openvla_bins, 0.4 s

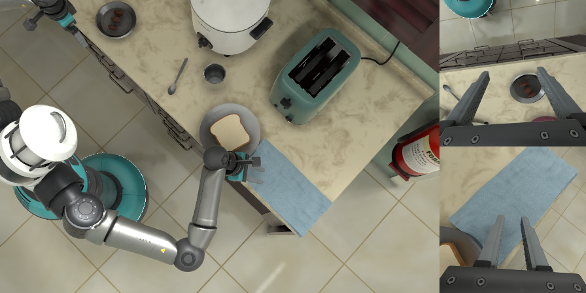R 124 90 1333, 59 26 76, -14 96 -22, 27. L -435 -336 1290, -1 20 98, -69 -71 14, 80. Camera 2188, 1 -20 -98

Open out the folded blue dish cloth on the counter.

132 145 130 124 142 185 86 128 128 128 128 128 128 255
